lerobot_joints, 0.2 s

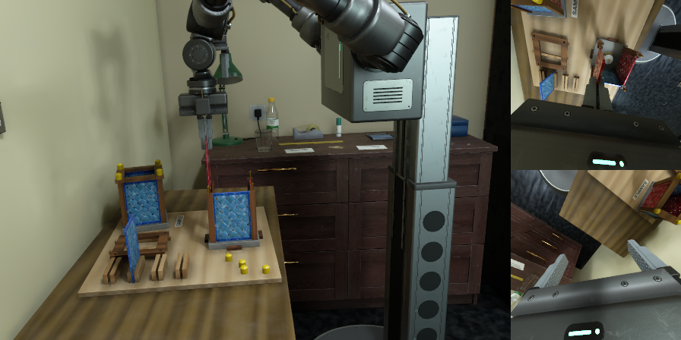R joints 135 27 -116 113 -71 35 -142, 467 -203 396, 0 0 -100, 71 71 0, 110. L joints 122 19 -125 115 -56 18 -88, 476 163 259, 0 0 -100, -100 -1 0, 2. Torso joints 789. Base. Camera 414 1244 488, -5 -96 -27, -100 6 -5
{"right_j1.pos": 134.9, "right_j2.pos": 27.0, "right_j3.pos": -115.7, "right_j4.pos": 113.1, "right_j5.pos": -71.3, "right_j6.pos": 34.9, "right_j7.pos": -142.2, "right_grip.pos": 100, "left_j1.pos": 122.4, "left_j2.pos": 19.0, "left_j3.pos": -125.4, "left_j4.pos": 115.3, "left_j5.pos": -55.9, "left_j6.pos": 18.1, "left_j7.pos": -87.5, "left_grip.pos": 2, "t1.pos": 789.1, "forward.pos": 0.0, "left.pos": 0.0, "turn_left.pos": 0.0}

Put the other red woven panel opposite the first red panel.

{"right_j1.pos": 134.8, "right_j2.pos": 26.9, "right_j3.pos": -115.7, "right_j4.pos": 113.0, "right_j5.pos": -71.3, "right_j6.pos": 34.9, "right_j7.pos": -142.2, "right_grip.pos": 100, "left_j1.pos": 120.0, "left_j2.pos": 18.8, "left_j3.pos": -126.1, "left_j4.pos": 115.2, "left_j5.pos": -55.3, "left_j6.pos": 15.4, "left_j7.pos": -87.6, "left_grip.pos": 0, "t1.pos": 789.0, "forward.pos": 0.0, "left.pos": 0.0, "turn_left.pos": 0.0}
